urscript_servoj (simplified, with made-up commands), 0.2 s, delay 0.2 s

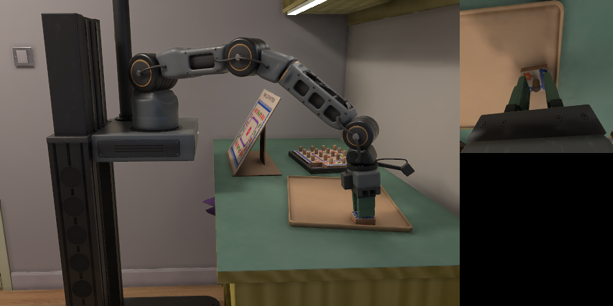R joints 31 75 51 4 48 -30, 597 -317 41, 11 -1 -99, -6 -100 1, 28. Torso joints 587. Base. Camera 238 -1207 406, 4 97 -24, 100 -4 0
servoj([0.5478, 1.3123, 0.8879, 0.0629, 0.8426, -0.5285])
rq_move(180)
set_torso([0.587])
set_base([0.000, 0.000, 0.0000])

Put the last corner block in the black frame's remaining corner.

servoj([0.5478, 1.3135, 0.8862, 0.0629, 0.8432, -0.5285])
rq_move(255)
set_base([0.000, 0.000, -0.0001])
